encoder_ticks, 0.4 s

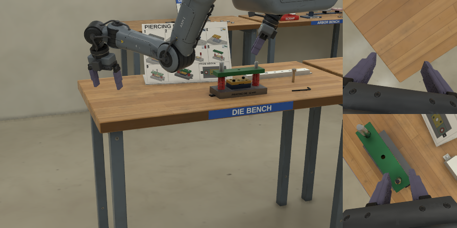R joints 89 75 -114 110 -42 -2 -108, 460 -345 182, 29 32 -90, 75 -67 1, 38. L joints 25 -2 14 79 36 -102 71, 559 317 116, 11 -22 -97, -88 -48 1, 94. Torso joints 610. Base. Camera -956 1050 566, 78 -53 -32, -56 -83 -1
3060,2906,751,3302,1572,2027,824,38,2329,2029,2202,2948,2463,892,2861,94,610,0,0,2048

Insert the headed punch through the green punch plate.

3038,3022,783,3309,1570,1931,1044,38,2330,2029,2201,2948,2463,893,2861,94,609,0,0,2048
